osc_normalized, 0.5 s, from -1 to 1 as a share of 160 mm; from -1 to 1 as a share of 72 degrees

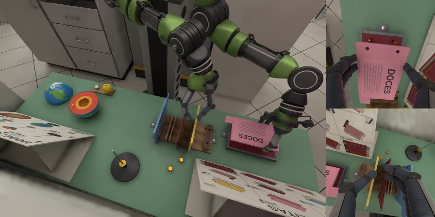R 390 379 187, 53 9 -84, 44 -88 18, 17, tips 0 -18 145, 12 16 147, -12 17 147. L 287 635 77, 0 0 -100, 98 18 0, 98, tips 0 58 146, 12 -57 146, -12 -57 146. Base. Camera 684 419 653, -49 -26 -83, -45 89 -1

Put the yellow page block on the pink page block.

[-0.188, 0.040, -0.172, 0.042, 0.180, -0.167, 0.74, 0.000, 0.000, 0.000, 0.000, 0.000, 0.000, 0.000, 0.000, 0.000, 0.000, 0.000, 0.000, 0.000, 0.000, 0.000, -0.32, 0.000, 0.000, 0.000, 0.000, 0.000, 0.000, 0.000, 0.000, 0.000, 0.000, 0.000, 0.000]
